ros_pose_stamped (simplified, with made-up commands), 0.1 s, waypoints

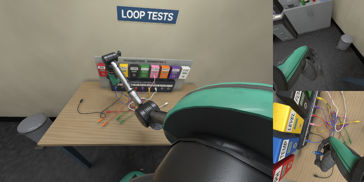R 617 -309 181, 74 17 -66, -52 -47 -71, 1, tips 17 34 107, 20 55 108, 7 45 62, -10 43 55, -22 42 51. L 459 464 176, 26 -37 -89, -56 -81 18, 10, tips 17 -30 106, 18 -65 108, 6 -43 74, -10 -40 66, -22 -39 59. Base. Head -43 37. Camera 97 -59 558, 54 -54 -64, -68 -73 5
right_pose: {position: {x: 0.6172, y: -0.3088, z: 0.1811}, orientation: {x: -0.800, y: 0.434, z: -0.312, w: 0.273}}
right_gripper: {position: 0.0012}
right_thumb: {thumb_x: 0.0169, thumb_y: 0.0339, thumb_z: 0.1067}
right_index: {index_x: 0.0200, index_y: 0.0554, index_z: 0.1084}
right_middle: {middle_x: 0.0067, middle_y: 0.0448, middle_z: 0.0624}
right_ring: {ring_x: -0.0098, ring_y: 0.0432, ring_z: 0.0555}
right_little: {little_x: -0.0218, little_y: 0.0418, little_z: 0.0508}
left_pose: {position: {x: 0.4593, y: 0.4636, z: 0.1757}, orientation: {x: 0.933, y: -0.272, z: 0.181, w: 0.148}}
left_gripper: {position: 0.0095}
left_thumb: {thumb_x: 0.0170, thumb_y: -0.0297, thumb_z: 0.1061}
left_index: {index_x: 0.0176, index_y: -0.0650, index_z: 0.1079}
left_middle: {middle_x: 0.0061, middle_y: -0.0435, middle_z: 0.0745}
left_ring: {ring_x: -0.0098, ring_y: -0.0404, ring_z: 0.0657}
left_little: {little_x: -0.0217, little_y: -0.0394, little_z: 0.0593}
base: {forward: 0.0000, left: 0.0000, turn_left: 0.000}
head: {pan: -0.746, tilt: 0.643}

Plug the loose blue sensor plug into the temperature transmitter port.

right_pose: {position: {x: 0.6328, y: -0.3229, z: 0.1778}, orientation: {x: -0.802, y: 0.429, z: -0.311, w: 0.274}}
right_gripper: {position: 0.0000}
right_thumb: {thumb_x: 0.0192, thumb_y: 0.0433, thumb_z: 0.1017}
right_index: {index_x: 0.0206, index_y: 0.0463, index_z: 0.1032}
right_middle: {middle_x: 0.0067, middle_y: 0.0441, middle_z: 0.0630}
right_ring: {ring_x: -0.0100, ring_y: 0.0431, ring_z: 0.0555}
right_little: {little_x: -0.0210, little_y: 0.0407, little_z: 0.0521}
left_pose: {position: {x: 0.4587, y: 0.4643, z: 0.1756}, orientation: {x: 0.935, y: -0.267, z: 0.183, w: 0.148}}
left_gripper: {position: 0.0093}
left_thumb: {thumb_x: 0.0170, thumb_y: -0.0296, thumb_z: 0.1061}
left_index: {index_x: 0.0174, index_y: -0.0642, index_z: 0.1074}
left_middle: {middle_x: 0.0060, middle_y: -0.0442, middle_z: 0.0742}
left_ring: {ring_x: -0.0098, ring_y: -0.0413, ring_z: 0.0652}
left_little: {little_x: -0.0219, little_y: -0.0404, little_z: 0.0579}
base: {forward: 0.0001, left: 0.0002, turn_left: 0.000}
head: {pan: -0.730, tilt: 0.643}
